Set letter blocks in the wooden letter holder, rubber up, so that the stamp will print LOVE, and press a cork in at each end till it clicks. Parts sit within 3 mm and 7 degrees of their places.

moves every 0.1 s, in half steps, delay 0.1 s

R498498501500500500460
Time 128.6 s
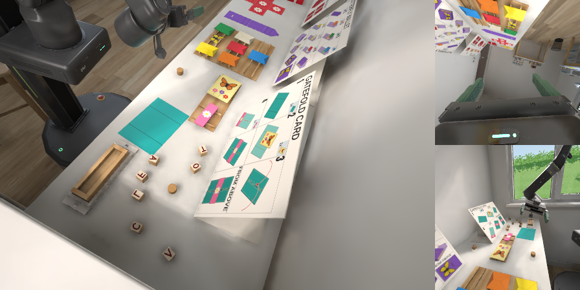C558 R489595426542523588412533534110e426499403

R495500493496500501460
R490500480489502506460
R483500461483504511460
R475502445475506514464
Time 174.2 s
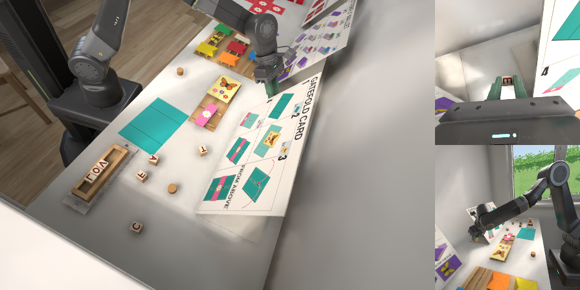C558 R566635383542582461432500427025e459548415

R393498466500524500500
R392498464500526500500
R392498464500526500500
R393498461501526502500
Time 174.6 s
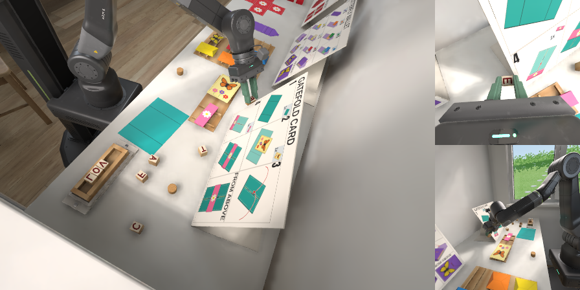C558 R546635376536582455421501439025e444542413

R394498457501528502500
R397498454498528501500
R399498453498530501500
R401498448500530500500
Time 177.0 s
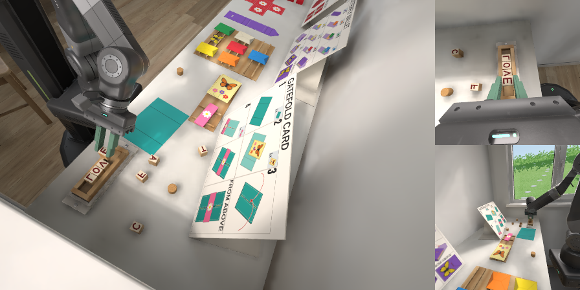C558 R446637318476582448409500542025e415536407

R500500500
R500500500500502500500
hold
hold
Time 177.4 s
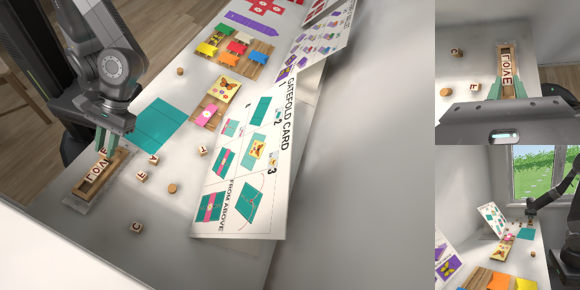C558 R446637318476582448409500542025e415536406

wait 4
R501500502
hold
R501500502
hold
hold
R500516500
R500530500
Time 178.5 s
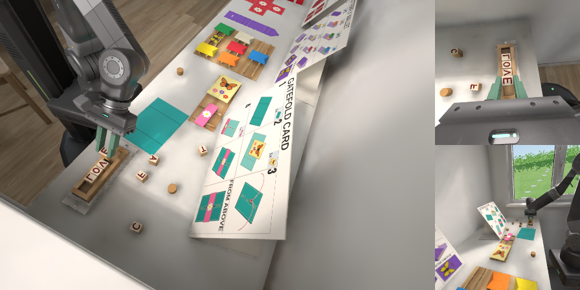C558 R446638318476582448409500542025e416536406

R500530500
R500524500
R500520500
R500514500
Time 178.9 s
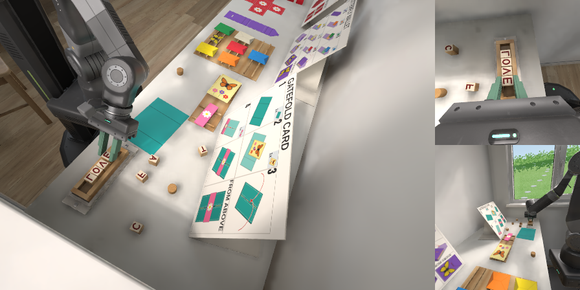C558 R446644318476582448410500543025e419536402

R500508500
hold
hold
R500500500
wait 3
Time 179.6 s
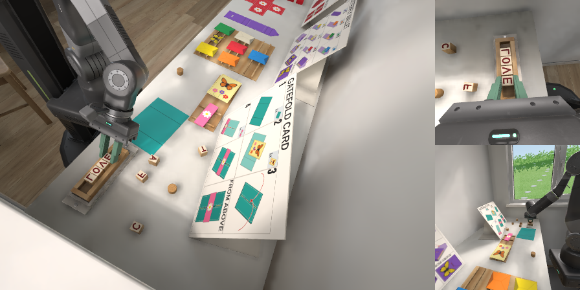C558 R446645318476582448409500543025e420537402

R500500500500500500521
hold
hold
hold
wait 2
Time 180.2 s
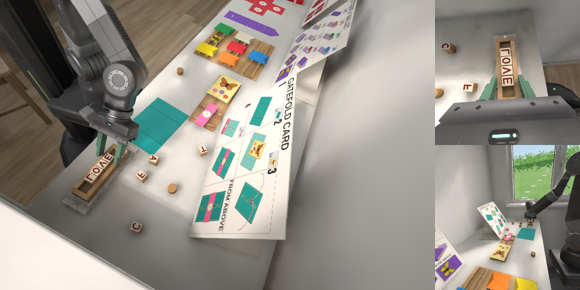C558 R446645317476582448409500543046e420537402

R499492503
R499474503
R504460516500498500500
R515460546500496500500
R526472576500494500500
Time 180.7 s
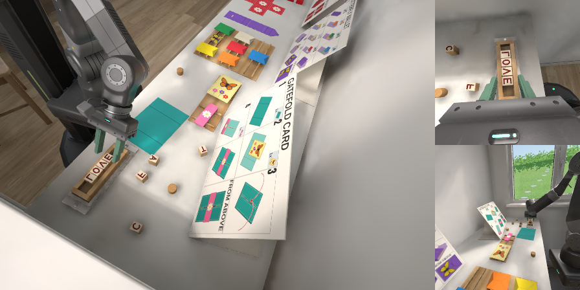C558 R447640320476582448409500542046e414536408

R534488594500494500500
R536500602500492500500
R536504606502486499500
R537504604502478499500
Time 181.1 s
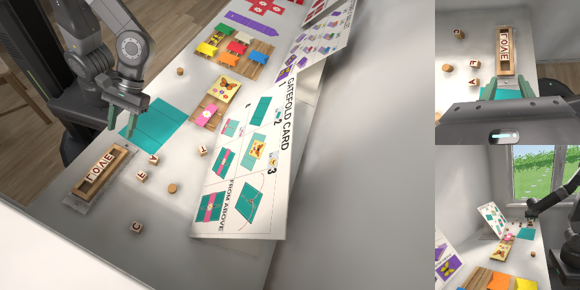C558 R454637340479582446407500536046e405535414

R537504597503472501500
R534506590504466500500
R532506580504462499500
R530504572504460499500
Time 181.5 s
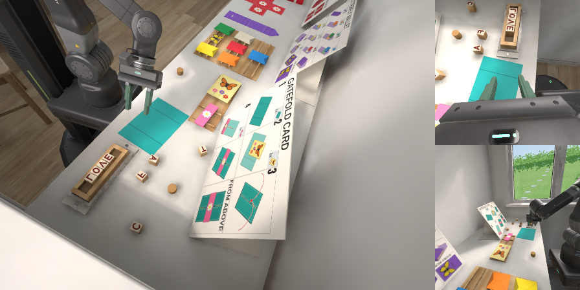C558 R461638360492582444401500515046e395536414

R531502570504462500500
R530504572504462500500
R530504574504460500500
R530504572504460500500
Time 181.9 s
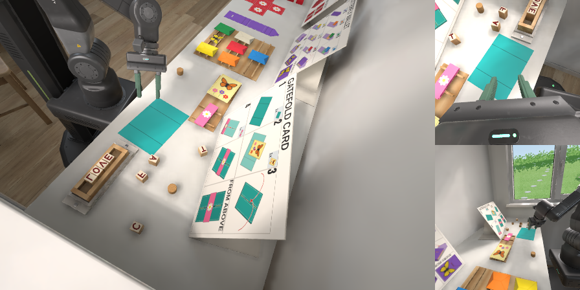C558 R467639375507583445401500486046e389537409

R530504572504462500500
R530504574503462501500
R532502573503460501500
R530502574503460501500
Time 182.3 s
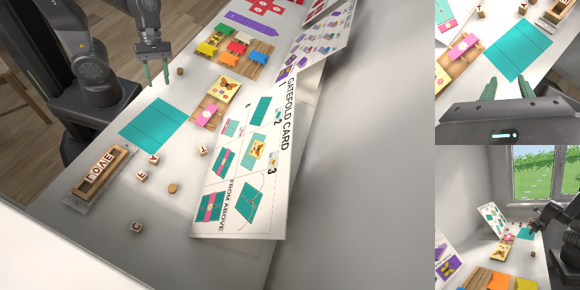C558 R473639391522584450409499459046e388538404

R530502574504462500500
R531504576504462500500
R529504577503460501500
R528504575503460501500
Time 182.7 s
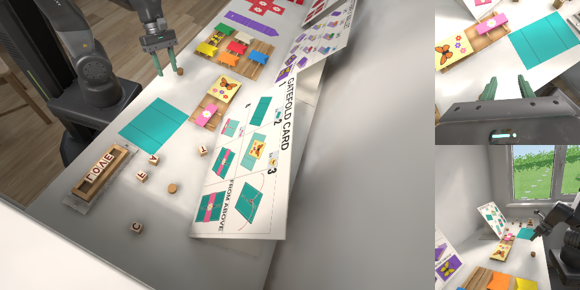C558 R480640409535585461426499432046e392537402

R526502569503464501500
R523504560503468501500
R517510545503476501500
R511514528503486501500
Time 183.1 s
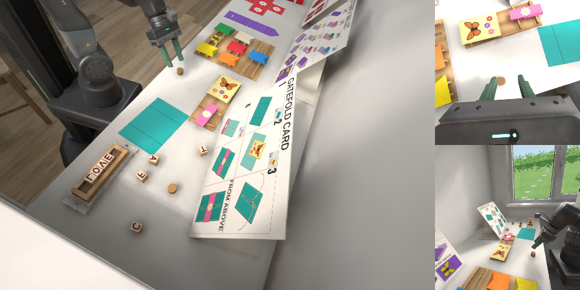C558 R484640421542585470442500418046e396537403

R505516513500492500500
R501514504
R500512500
R502508499
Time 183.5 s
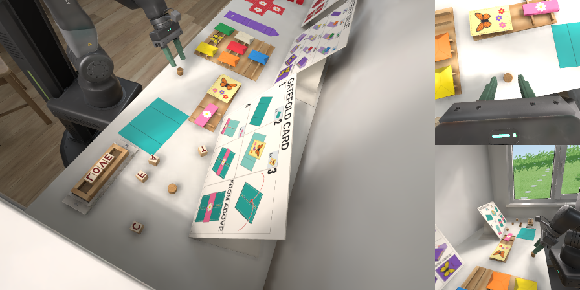C558 R485643423544586472446500416046e398536405

hold
R500500500
hold
hold
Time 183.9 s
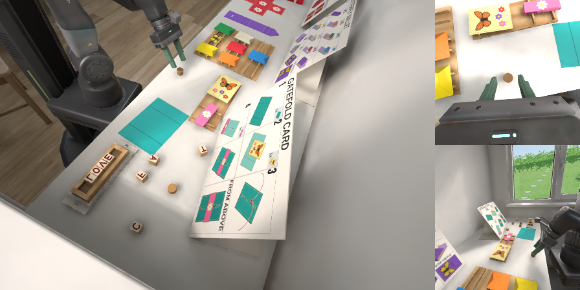C558 R485644423544586472446500416046e399536405

hold
hold
hold
R501500497
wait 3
R509512495
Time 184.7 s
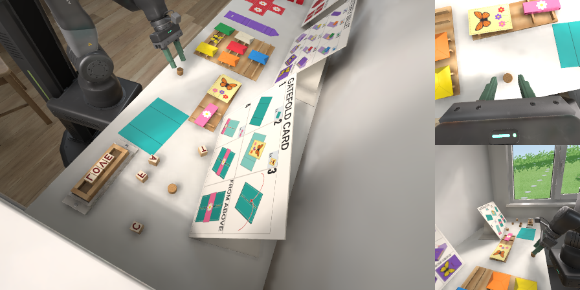C558 R485644423544586472446500416046e399536405

R515526488
R512532491
R503526497
R500516500
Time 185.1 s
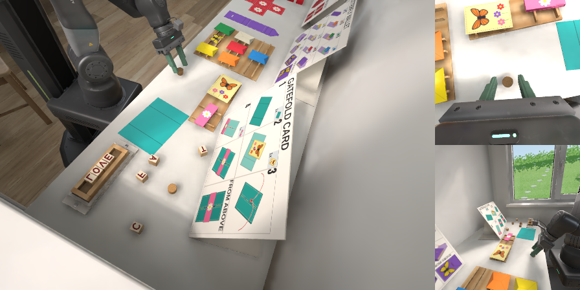C558 R487650422543586472446500416046e404535410

hold
hold
R499498498500500500466
hold
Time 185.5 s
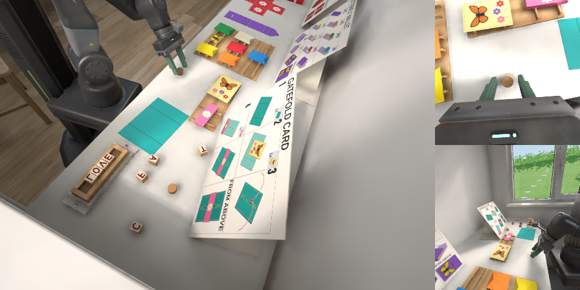C558 R487651422543586472446500416046e405535410

R500500500
hold
hold
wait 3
R500482500
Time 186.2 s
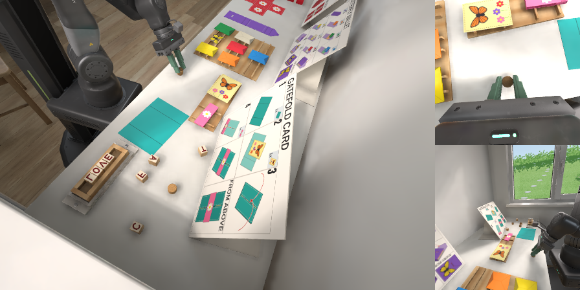C558 R487650422544586472446500416024e405535410

R499458498
R497434493502506499500
R495426482500512500500
R490446467500522500500
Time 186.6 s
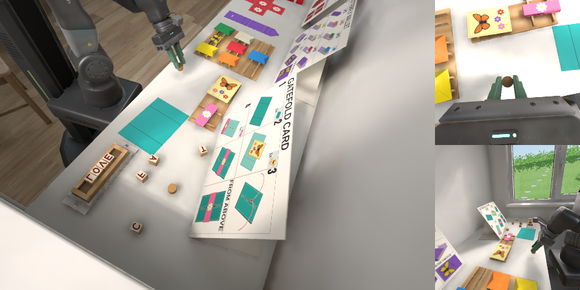C558 R487638420543586471443500418024e395537403

R483478455500532500500
R481496450498538501500
R480498448498538501500
R480498448500538500500
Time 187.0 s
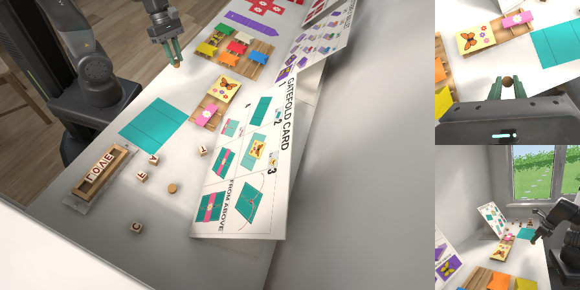C558 R483635411535586462426500432024e392537402

R478500448500538500500
R477500445498538501500
R475498441498538501500
R473498435500538500500
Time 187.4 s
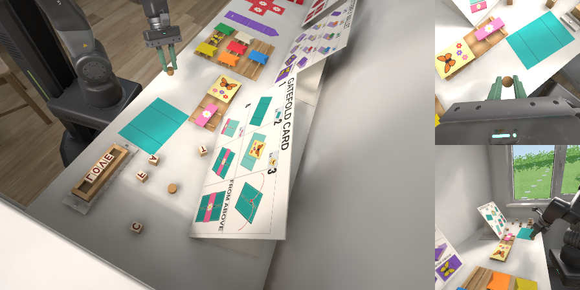C558 R479635399523586454411500455024e391537404

R470498428500538500500
R468498420498536501500
R465498413498536501500
R464498405498536501500
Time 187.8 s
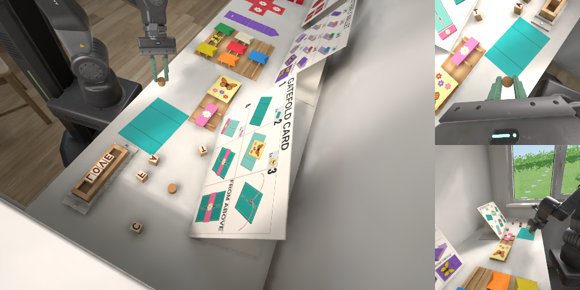C558 R472635383510586450402500481024e389537409

R462498399498534501500
R461498397498532501500
R459498398497530499500
R460498400497528499500
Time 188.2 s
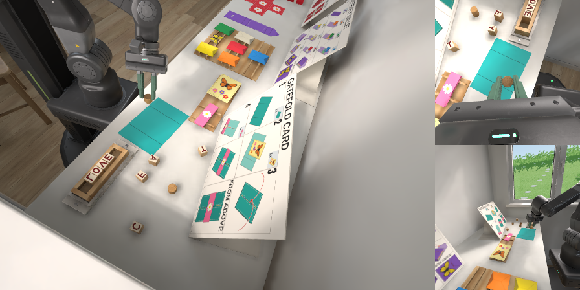C558 R464635362497586450400500506024e393536416

R462498399498526501500
R462498399499526503500
R462498399496526501500
R465498406496526501500
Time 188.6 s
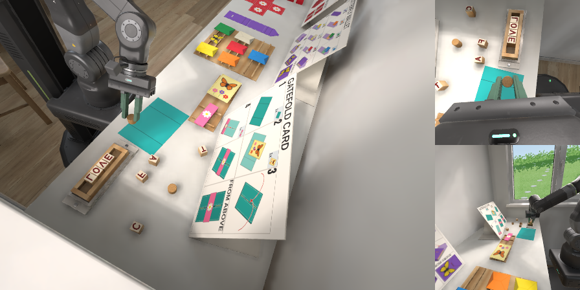C558 R455634338485586451404500529024e404535416

R469498418498524501500
R477502438498516501500
R484508459498510501500
R494512479
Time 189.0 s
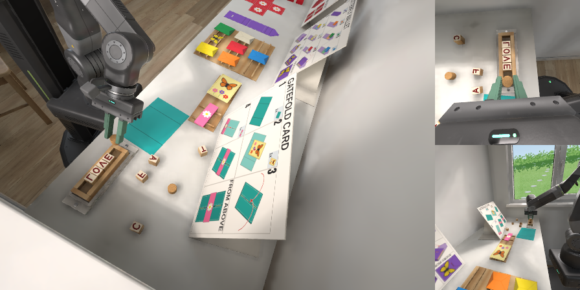C558 R449635324479586453409500541024e412535410

R497514493500502500500
R500510500
R500506500
hold
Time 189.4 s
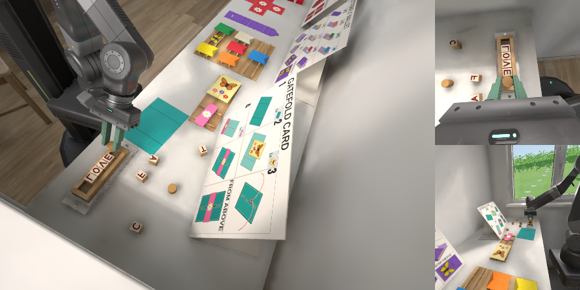C558 R449637323478586454409500542024e414536408

hold
R501500502
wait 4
R499510498
R497520499
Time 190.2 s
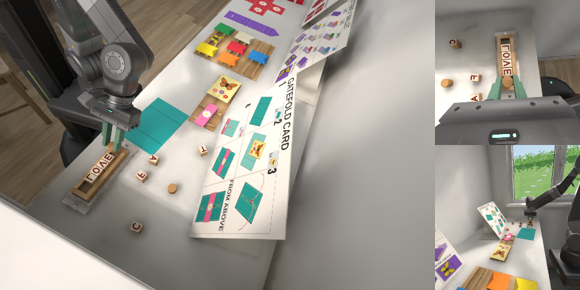C558 R449638323479586454409500542024e414536408

R497522497
R497516497
R499516498
R500516500
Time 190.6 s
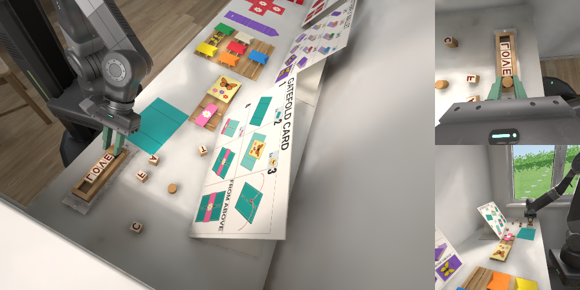C558 R449643322478586454409500542024e417536405

R500516500
R501514502
R501508502
hold
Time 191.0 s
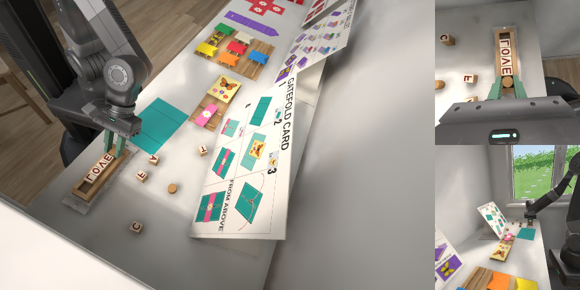C558 R449645322478586453409500542024e418536404

hold
R498502501500500500510
R498502501500500500508
hold
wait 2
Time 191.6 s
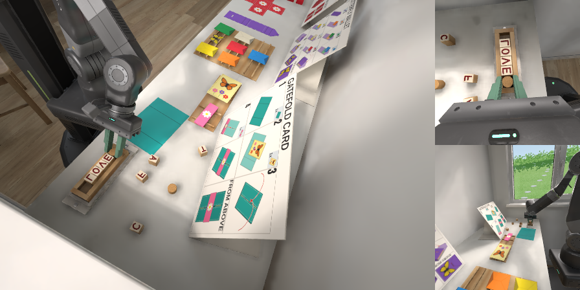C558 R449645322478586453409500542034e418536404

hold
R500494500
R499484498
R499480498
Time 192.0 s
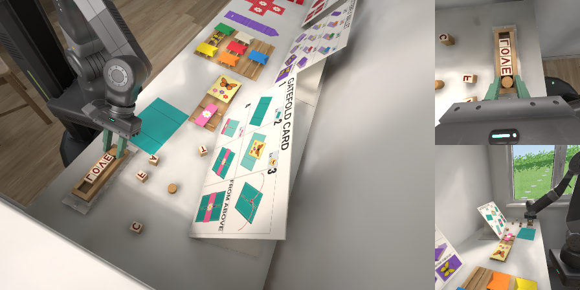C558 R448645322478586453409500542032e418536405

R499486498
R499492498
hold
hold
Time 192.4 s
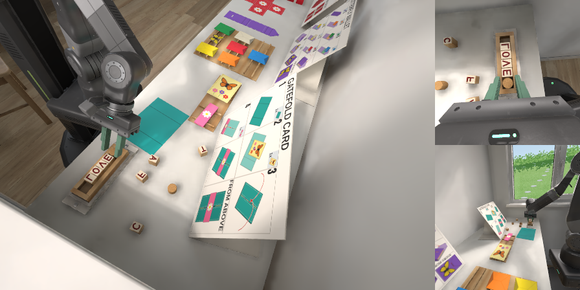C558 R448642321478586453409500542032e417536405

R501500502500500500480
hold
hold
hold
hold
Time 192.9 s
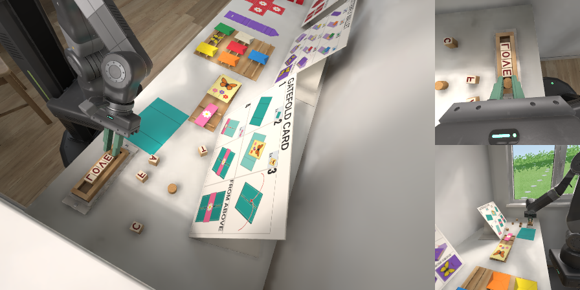C558 R448642322478586453409500542012e417536405

hold
R500500500
R500504500
R500510500
R498514501
R499514503
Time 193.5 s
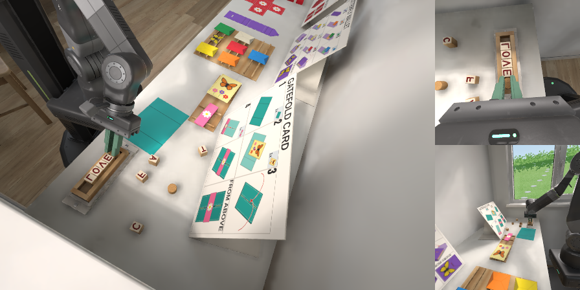C558 R448643321478586453409500542012e417536405

R498520501
R498524501
hold
hold
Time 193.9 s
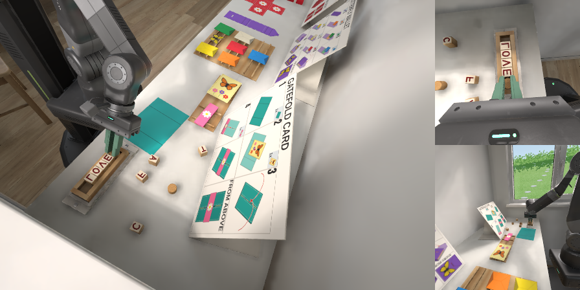C558 R448644322479585452409501542012e418536404

R498502501
R504482499503498501534
R525466486500488500500
R551464476500476500500
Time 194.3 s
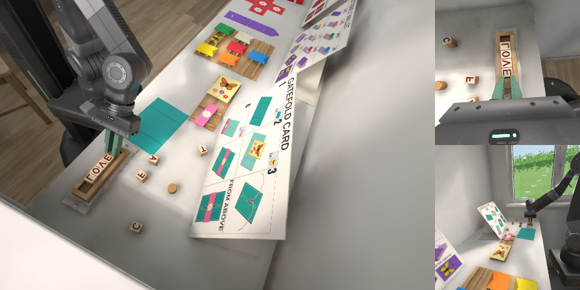C558 R449641321479585453409500541012e416536406

R569482467500468500500
R578498462498462501500
R579504461498460501500
R581504461497460499500
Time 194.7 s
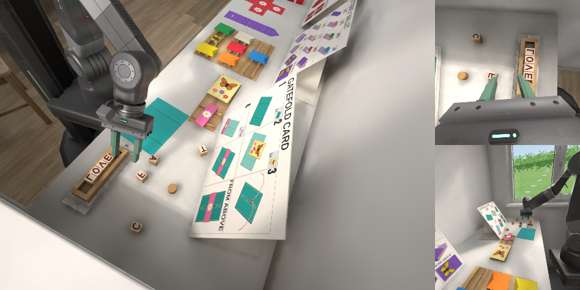C558 R464638314491585448401499517046e422537401

R582504462497460499500
R580504463497462499500
R577504466497464499500
R572504469497466499500
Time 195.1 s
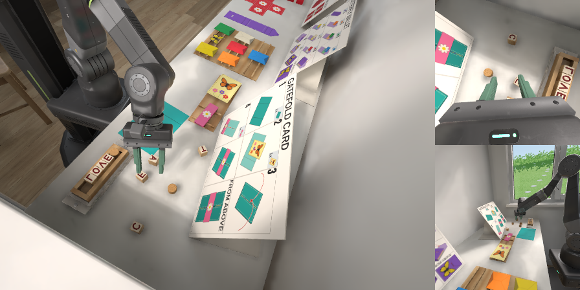C558 R484639305507584447401500485046e430539394

R555508477497472499500
R535512485499482498500
R517516494500490500500
R506514498
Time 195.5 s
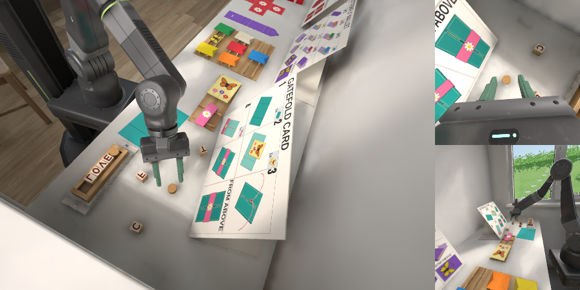C558 R492642301515584448404500471046e435541390

R500510500
R498506501499500498500
hold
hold
